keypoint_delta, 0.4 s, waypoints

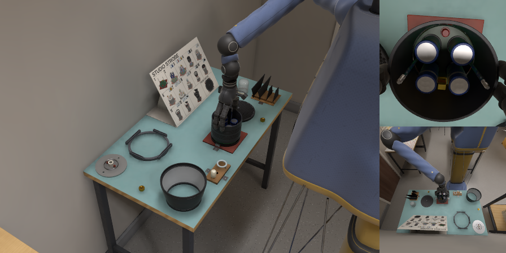R 173 1180 1457, 1 100 0, -53 1 -85, 131, tips 0 -77 178, 15 76 179, -15 76 179. Base. Camera 2070, 0 65 76, 100 0 0

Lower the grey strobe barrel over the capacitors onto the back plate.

R500507499492501488508500513t500537501i500470502m500471502 B500500500
